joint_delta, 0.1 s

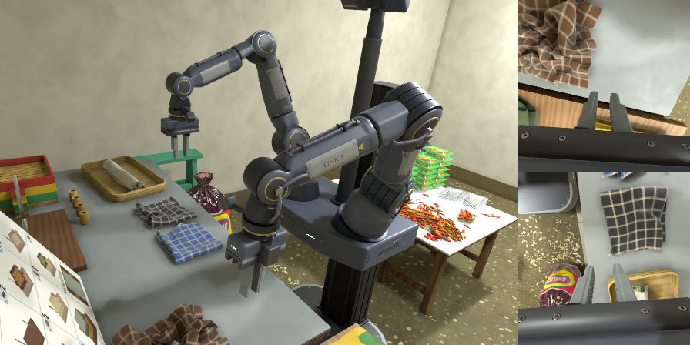R joints 14 12 5 98 -22 69 -92, 421 -335 963, 0 0 -100, 100 1 0, 25. L joints 9 35 13 79 -31 65 -71, 557 264 912, 8 1 -100, -99 -10 -8, 16. Torso joints 445. Base. Camera 905 703 1390, -57 -72 -39, -80 59 7

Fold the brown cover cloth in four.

R503501498499501499496500 L497500500500499501503500 B500527500
